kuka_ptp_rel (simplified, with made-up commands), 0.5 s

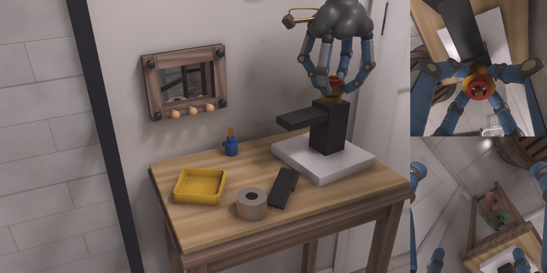R joints 52 45 -106 115 43 -97 -23, 496 -89 167, 0 0 -100, 0 100 0, 195, tips 0 -110 179, 109 0 179, 0 109 179, -109 0 179. L joints -48 83 119 100 -77 -63 146, 640 223 209, 0 0 -100, 92 39 0, 47, tips 0 34 178, 33 0 178, 0 -33 179, -34 0 178. Torso joints 540. Base. Camera 112 815 485, 79 -39 -46, -48 -88 -7

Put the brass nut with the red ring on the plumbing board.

R: PTP_REL {A1 -0.19, A2 -0.04, A3 0.10, A4 -0.20, A5 0.00, A6 0.01, A7 -0.01}
L: PTP_REL {A1 1.02, A2 3.09, A3 -3.27, A4 4.54, A5 -2.13, A6 -3.02, A7 -10.52}
L: GRIP(32.3)
